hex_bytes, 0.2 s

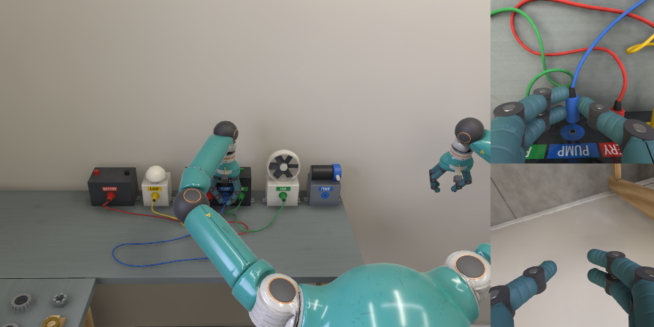R 624 768 1194, 6 95 29, -98 0 21, 32, tips 0 -25 145, 12 24 147, -12 24 146. L -54 851 1234, -2 100 -5, -100 -1 5, 8, tips 0 13 145, 12 -11 146, -12 -12 146. Base. Camera 905, 1 50 86, 100 -1 0

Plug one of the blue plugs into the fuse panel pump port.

800800800800800800BEC8008008008008008008008008007B0803802805817800FFF800800800800800800800800800800800800
